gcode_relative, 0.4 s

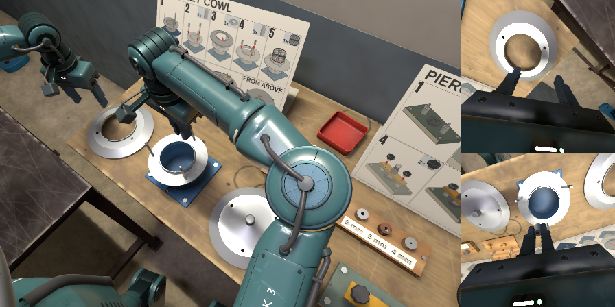R 472 30 184, 0 -1 -100, 26 97 -1, 12. L 509 342 118, 0 0 -100, -18 98 0, 68. Base. Camera 205 -221 690, 43 23 -87, 38 -92 -5

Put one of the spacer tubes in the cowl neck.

T1 G91 G1 X-28.1 Y71.1 Z-4.1 A0.0 B0.0 C0.0 S8.2
